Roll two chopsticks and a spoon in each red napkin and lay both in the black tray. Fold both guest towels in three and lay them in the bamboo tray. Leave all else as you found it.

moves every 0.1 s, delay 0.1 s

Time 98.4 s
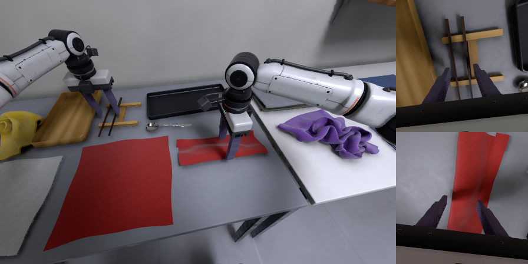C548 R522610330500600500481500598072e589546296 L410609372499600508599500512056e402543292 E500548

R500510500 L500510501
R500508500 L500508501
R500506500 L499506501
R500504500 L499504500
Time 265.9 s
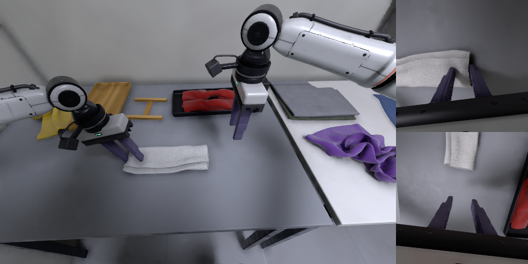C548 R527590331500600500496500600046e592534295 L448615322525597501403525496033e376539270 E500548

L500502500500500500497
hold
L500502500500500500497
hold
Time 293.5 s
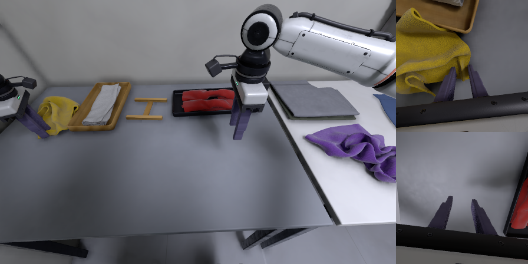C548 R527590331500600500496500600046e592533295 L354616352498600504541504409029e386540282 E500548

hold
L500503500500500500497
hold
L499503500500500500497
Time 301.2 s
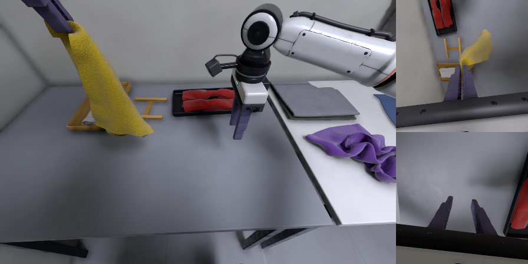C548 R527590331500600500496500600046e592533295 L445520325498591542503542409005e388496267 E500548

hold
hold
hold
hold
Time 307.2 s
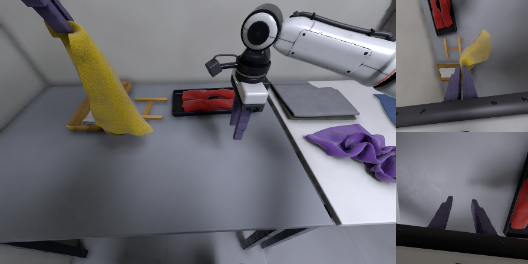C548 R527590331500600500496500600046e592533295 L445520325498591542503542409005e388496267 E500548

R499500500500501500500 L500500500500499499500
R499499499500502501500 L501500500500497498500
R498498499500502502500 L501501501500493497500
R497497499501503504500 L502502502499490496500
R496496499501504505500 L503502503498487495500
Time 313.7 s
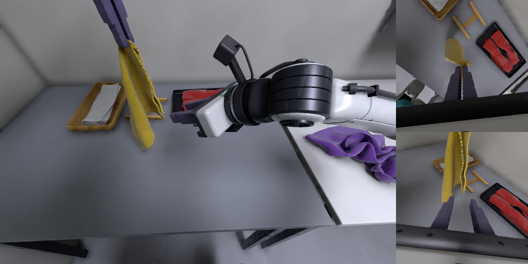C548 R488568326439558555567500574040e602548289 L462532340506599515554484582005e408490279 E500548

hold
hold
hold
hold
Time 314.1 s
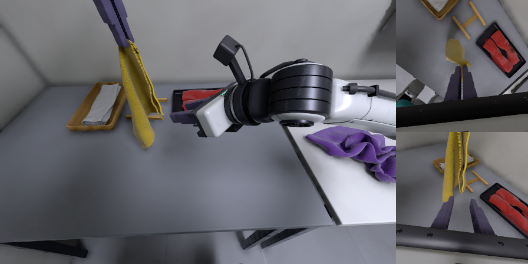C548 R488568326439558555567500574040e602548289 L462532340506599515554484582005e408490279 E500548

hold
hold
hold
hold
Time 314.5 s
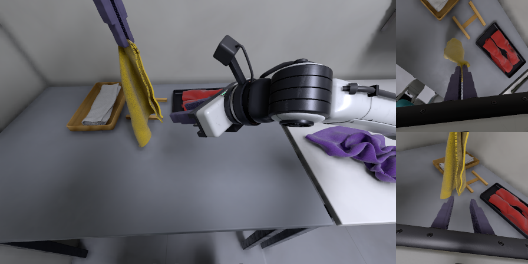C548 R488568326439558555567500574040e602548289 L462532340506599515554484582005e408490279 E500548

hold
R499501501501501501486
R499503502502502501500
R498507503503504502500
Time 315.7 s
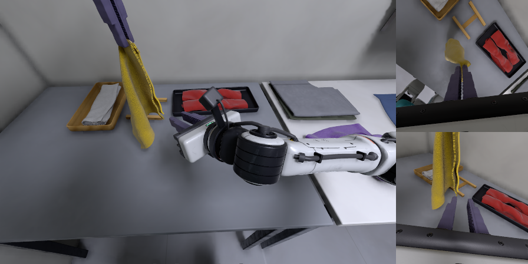C548 R485577331451541577584498555026e590567289 L462532340506599515554484582005e408490279 E500548

R497512506506510505500
R497511506506509504500
R496510505506508503500
R496509506504506502500
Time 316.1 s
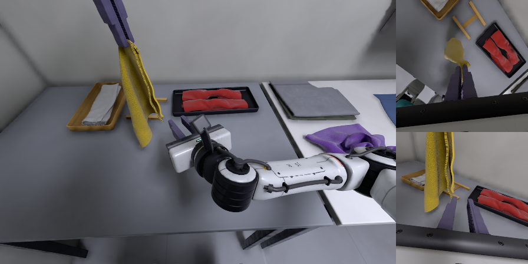C548 R484582333459531585590500544026e585573288 L462532340506599515554484582005e408490279 E500548

R496508508503504502500
R496506510
R495505511
R495503511
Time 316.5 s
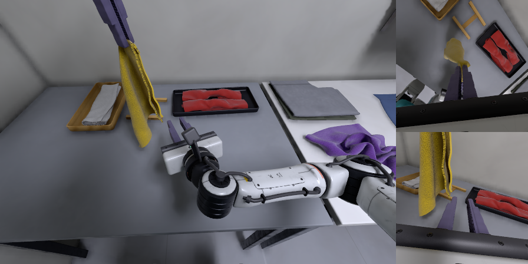C548 R482585337464526589593500538026e580578286 L462532340506599515554484582005e408490279 E500548

R495503511
R496504511e496495504
R495504511e496496504
R495504510
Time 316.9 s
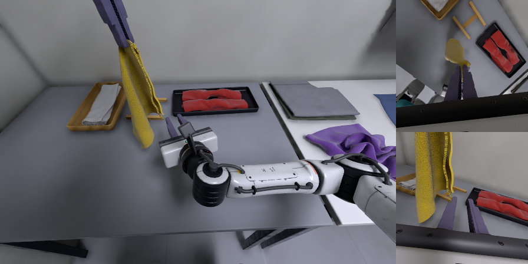C548 R480587342464526590593500538026e578577288 L462532340506599515554484582005e408490279 E500548

R496503508
R498502506
R499501504
hold
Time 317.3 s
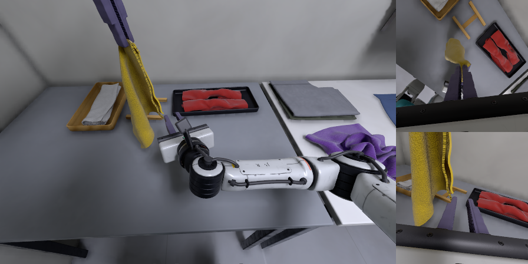C548 R478588345464526589593500538026e578576288 L462532340506599515554484582005e408490279 E500548

hold
R500500500
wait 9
R501500501
R502500501501499500500
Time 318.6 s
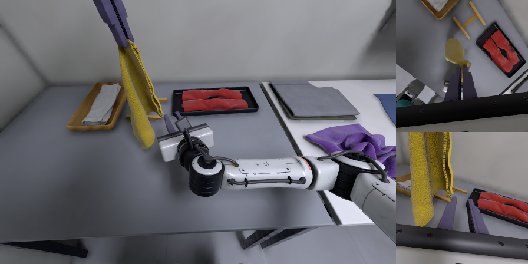C548 R478588346463526589593500538026e578576288 L462532340506599515554484582005e408490279 E500548

R503500501501498500500
R503501501501497501500
R503500502501497501500
R502500503501497501500
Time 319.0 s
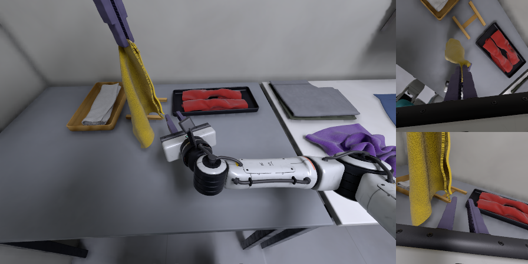C548 R479588346461525589592500540026e581576287 L462532340506599515554484582005e408490279 E500548

R501500503502497501500
R501501504502497500500
R499501504501496501500
R498500505501496501500
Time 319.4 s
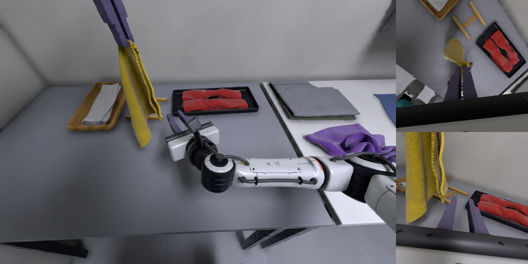C548 R480589348456522587589500545026e585575286 L462532340506599515554484582005e408490279 E500548

R498500505502497501500
R497500505502497501500
R496501505501496501500
R497500505501497501500
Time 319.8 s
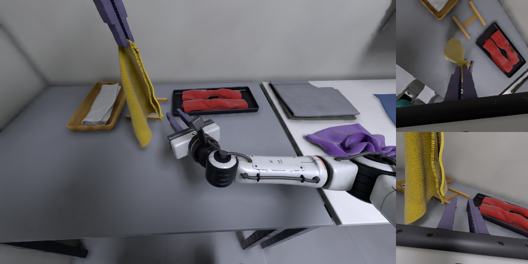C548 R479589350452520585587500549026e586575286 L462532340506599515554484582005e408490279 E500548

R498500504501498500500
R498500503501498500500
hold
hold
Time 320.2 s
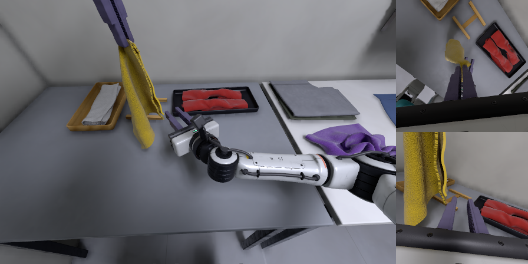C548 R477589352448518584585500553026e587574286 L462532340506599515554484582005e408490279 E500548

hold
hold
hold
hold
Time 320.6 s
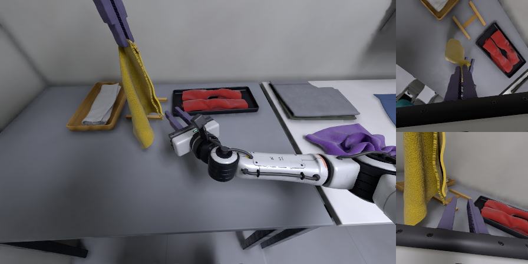C548 R477589352448518584585500553026e587574286 L462532340506599515554484582005e408490279 E500548

hold
hold
hold
hold
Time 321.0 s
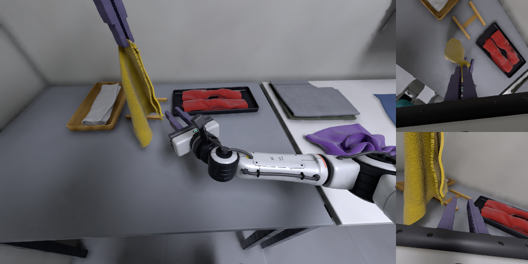C548 R477589352448518584585500553026e587574286 L462532340506599515554484582005e408490279 E500548

hold
hold
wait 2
R499500500
hold
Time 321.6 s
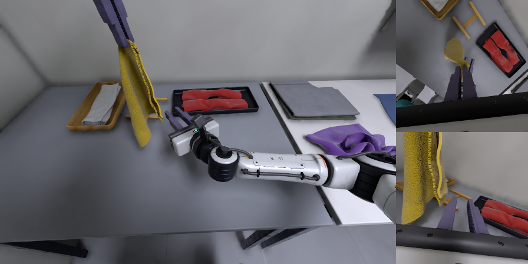C548 R477589352448518584585500553026e587574286 L462532340506599515554484582005e408490279 E500548

R498500499
R497500497500501500500e496499502
R496500497500502500500
R496499497
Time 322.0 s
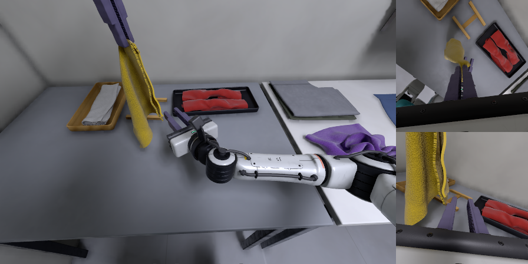C548 R476589351449518584585500552026e586575286 L462532340506599515554484582005e408490279 E500548

R496501496500502500500
R495500496
R495500496500502500500 L500500500
R496500497
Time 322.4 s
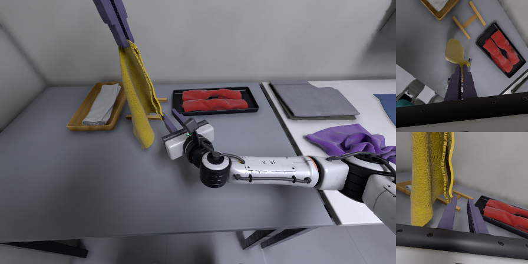C548 R474589349451518586587500549026e582576287 L462532340506599515554484582005e408490279 E500548

R496500497500501500500
R495500496500502500500
R495500496
R496500497500502500500
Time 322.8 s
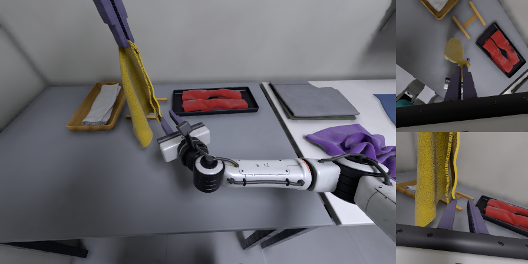C548 R472589348453518587588500547026e579578287 L462532340506599515554484582005e408490279 E500548

R496500497
R496500497500501500500
R498500498
R499500498
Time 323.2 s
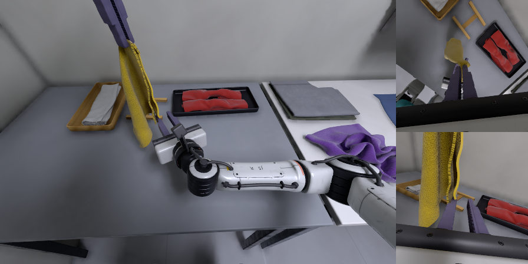C548 R471589347455518588589500546026e576579287 L462532340506599515554484582005e408490279 E500548

R499500499
hold
hold
hold
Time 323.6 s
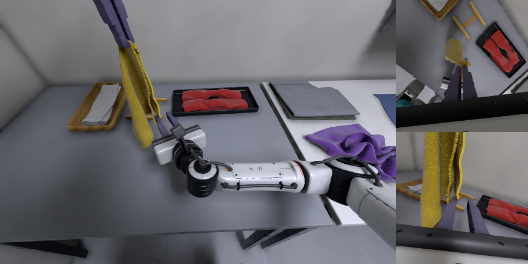C548 R470589346455518587589500546026e576579287 L462532340506599515554484582005e408490279 E500548

hold
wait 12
R499500499
R497500498
R496500498
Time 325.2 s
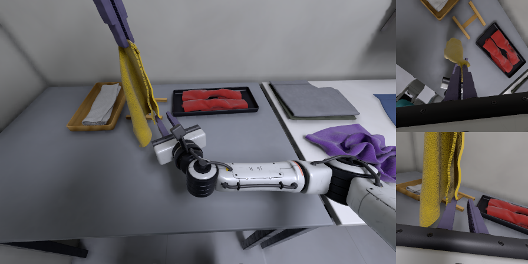C548 R470589346455518588589500546026e576579287 L462532340506599515554484582005e408490279 E500548

R496500498
R496500498
R497499499
R498498499
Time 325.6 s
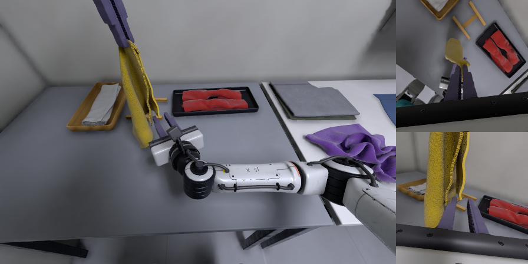C548 R468589345455518587589500546026e574580287 L462532340506599515554484582005e408490279 E500548

R499497499
R499496500e499496503
R500494500e499495504
R500493500e499496503
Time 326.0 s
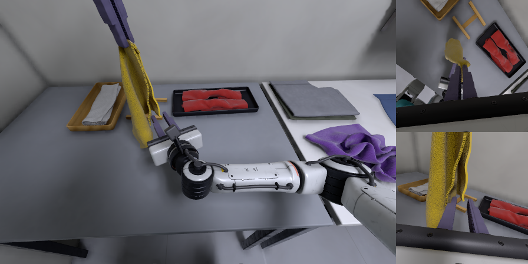C548 R468588345455518588589500546026e573579287 L462532340506599515554484582005e408490279 E500548

R500493500e499497502
R499492500e498496502
R499492501
R500491503
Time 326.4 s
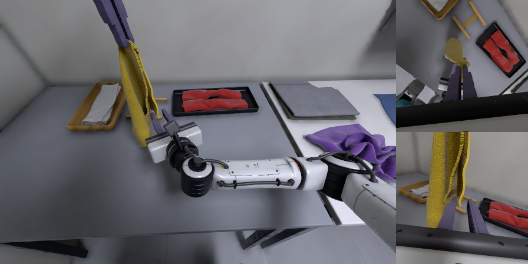C548 R468585345455518587589500546026e573577289 L462532340506599515554484582005e408490279 E500548

R501491503
R500492503
R500493502
R500493502
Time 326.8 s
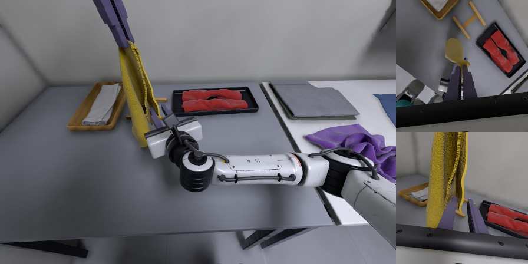C548 R468581346455518587589500546026e573576290 L462532340506599515554484582005e408490279 E500548

R500495502
R500497501
hold
R500499500
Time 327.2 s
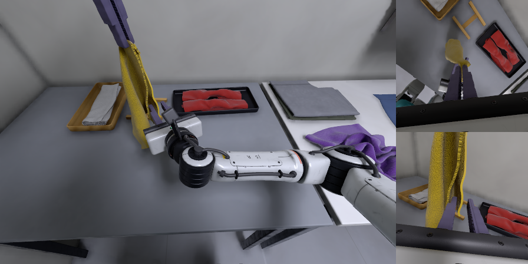C548 R468579347455518587589500546026e573575290 L462532340506599515554484582005e408490279 E500548

hold
hold
hold
hold
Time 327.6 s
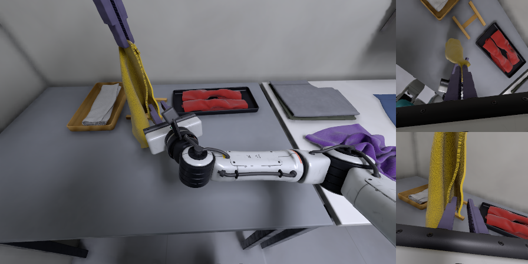C548 R468579347455518587589500546026e573575290 L462532340506599515554484582005e408490279 E500548

hold
hold
hold
hold
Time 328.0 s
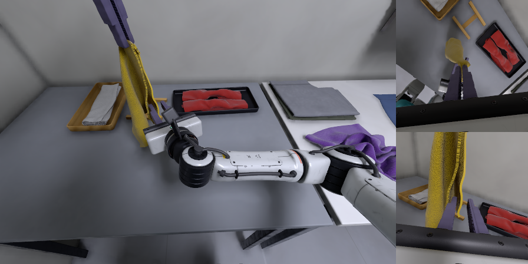C548 R468579347455518587589500546026e573575290 L462532340506599515554484582005e408490279 E500548

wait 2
R500500501500500500497
hold
R500500503
R500500504500500500497
R500501504
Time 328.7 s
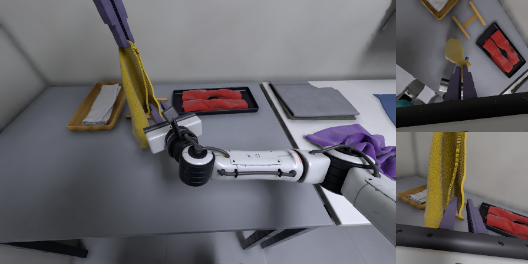C548 R468579348455518587589500546019e573575290 L462532340506599515554484582005e408490279 E500548

R500501504
R500500503
R500500502
hold
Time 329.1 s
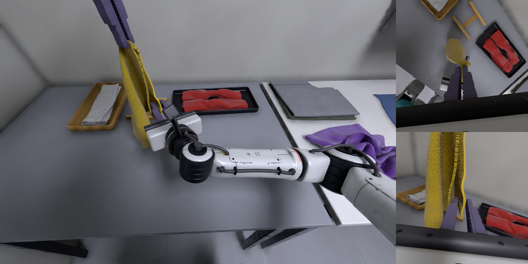C548 R468579349455518587589500546019e573574290 L462532340506599515554484582005e408490279 E500548

hold
hold
R500500500500500500497
hold
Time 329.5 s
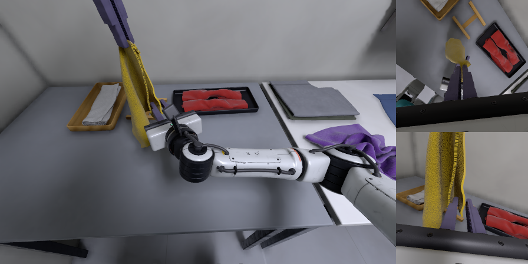C548 R468579350455518587589500546019e573574291 L462532340506599515554484582005e408490279 E500548

hold
R500500500500500500497
R500500500500500500497
R500500500500500500497
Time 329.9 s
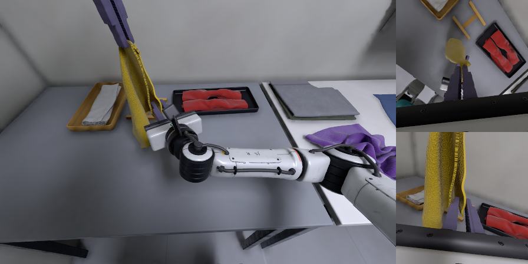C548 R468579350455518587589500546013e573574291 L462532340506599515554484582005e408490279 E500548

R500500499500500500497
R500500499500500500497
R500500500500500500497
hold
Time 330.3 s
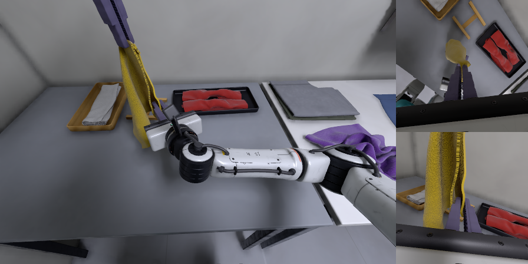C548 R468579349455518587589500546005e573574290 L462532340506599515554484582005e408490279 E500548

R500500500500500500497
hold
hold
hold
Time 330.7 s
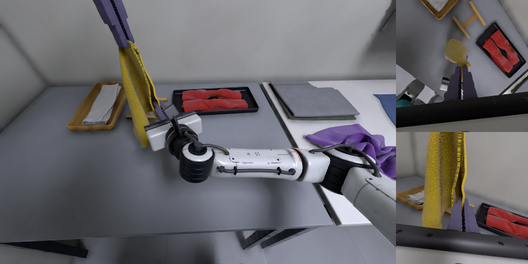C548 R468579349455518587589500546003e573575290 L462532340506599515554484582005e408490279 E500548

hold
R500500500500500500507
hold
hold
hold
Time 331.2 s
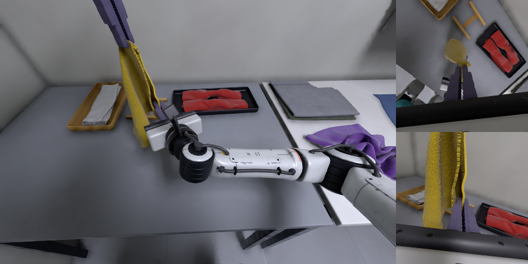C548 R468579349455518587589500546004e573575290 L462532340506599515554484582005e408490279 E500548

hold
hold
hold
hold
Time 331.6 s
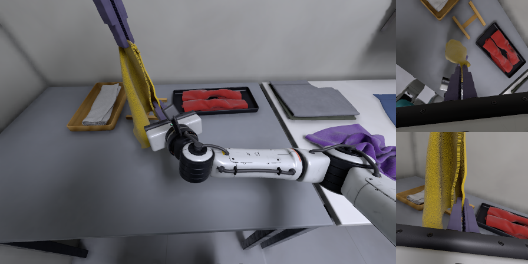C548 R468579349455518587589500546004e573575290 L462532340506599515554484582005e408490279 E500548

hold
R501499500 L500500500500501500500
R502498500499499499500 L499500500500504500500
R504497501497496498500 L498500501500507501500
R507495501496494497500e517483505 L498499501500510502500
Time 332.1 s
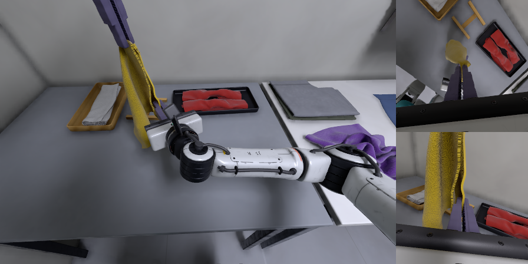C548 R468578349454519587588500547004e575573291 L462532340507599515558484580005e408490279 E500548

R509493500496493496500e521480505 L498499501501513503500
R510493500495492496500e522478504 L497500502502515503500
R510493500495492496500e523476503 L496500502501516503500
R510493500495492496500 L497500501501516503500
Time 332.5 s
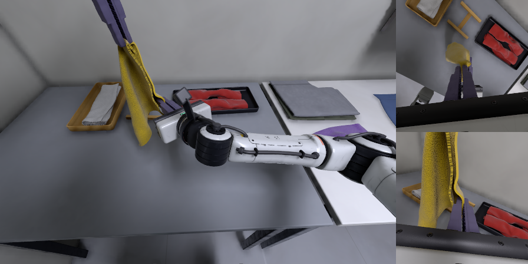C548 R472575350446527580583499556004e585563293 L460532340506599515574486566005e407491280 E500548

R510492500495492496500 L497500501501516503500
R510492500495491496500 L497499501501516503500
R510492500495491495500 L496499502501516503500
R511493500495492495500 L496500502501516503500e498500499
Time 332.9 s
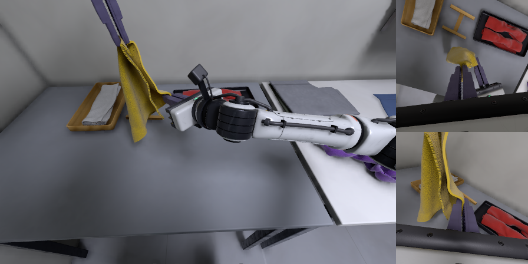C548 R476572350440535571576498565004e591555293 L459532341505599515587488548005e407492280 E500548

R511493500494492496500 L497500501501516503500e499499499
R511492499494492496500 L497499501502516503500
R511492499495492495500 L497500502501516503500
R510493500495493495500 L496501502501515502500
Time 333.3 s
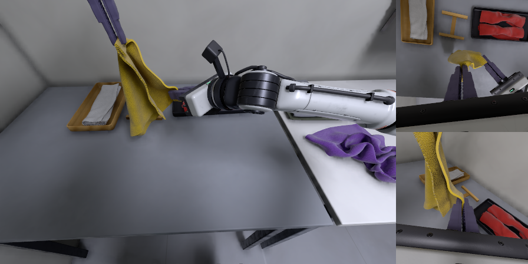C548 R481569349434545560567499574004e598543291 L458532341504599516596492525005e406492280 E500548

R509492501495493495500 L497502502501515503500
R508492501495494494500 L497502502501516503500
R507492500495494493500 L497502502501516503500
R506493500496495493500 L496503502501516504500
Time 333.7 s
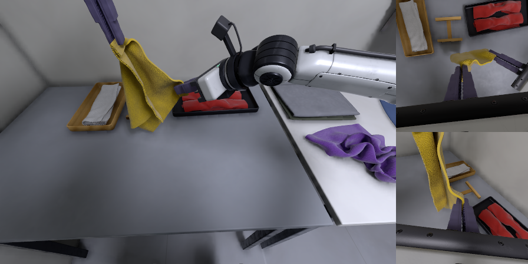C548 R486565350433556549558499581004e601530290 L456532343504599516600496498005e405494281 E500548

R506493501496495493500 L496503502501516504500
R506492501496495493500 L497503502501516503500e499500500
R507492501496495493500 L496503503501515503500
R507492501496495493500 L496503503501515503500
